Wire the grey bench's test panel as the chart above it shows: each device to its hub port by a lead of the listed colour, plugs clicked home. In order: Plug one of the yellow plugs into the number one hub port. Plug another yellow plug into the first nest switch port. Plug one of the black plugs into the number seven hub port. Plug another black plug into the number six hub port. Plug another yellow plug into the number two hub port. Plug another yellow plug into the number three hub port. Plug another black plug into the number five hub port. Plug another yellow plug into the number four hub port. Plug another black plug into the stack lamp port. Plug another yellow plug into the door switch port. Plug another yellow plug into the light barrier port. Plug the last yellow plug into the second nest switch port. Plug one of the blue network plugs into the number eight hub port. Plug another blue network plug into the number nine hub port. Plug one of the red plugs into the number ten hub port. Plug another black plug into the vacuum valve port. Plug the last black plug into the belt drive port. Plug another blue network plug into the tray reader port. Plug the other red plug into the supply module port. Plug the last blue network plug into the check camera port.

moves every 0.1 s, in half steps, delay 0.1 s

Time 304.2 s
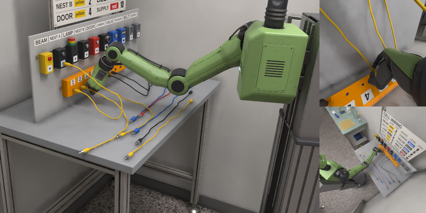C524 R435649641453551572474570434002t518535607i519559609m507545562r490543555e528630613

Rt501515491i502485491
R497500501t501517490i502484490
Rt502519489i499483489
Rt503520488i500482488
R494500500t503520488i502481487
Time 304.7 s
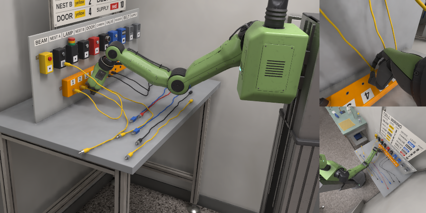C524 R435649641453551572474570434002t517535607i519559609m507545562r490543555e528630613

R491494501
R487490501
R483490505
R485492507
R485494507
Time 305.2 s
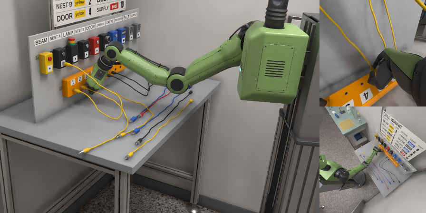C524 R434649641453551572474570433002t519535607i519559609m507545562r490543555e527628613

R484494509
R481494512
R481494512
hold
hold
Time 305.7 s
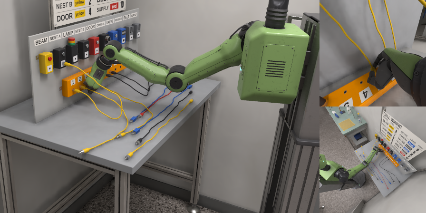C524 R433649642453551572474570434002t520535606i519559609m507545562r490543555e526626613

R492496504
R495498502
R495498502
hold
hold
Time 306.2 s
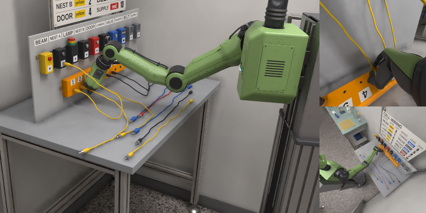C524 R433649642453551572474570433002t520535606i519559609m507545562r490543555e526627613

Ri503481487m500500501r500500501
Rt500513493i502487492m500500503r500499503
Rt498502498i500497497m500499509r500498508
R495498502t498496500i499503499m500499510r500499507
Rt497495501i498504499m500500510r500499506
Rm500501507r500499504
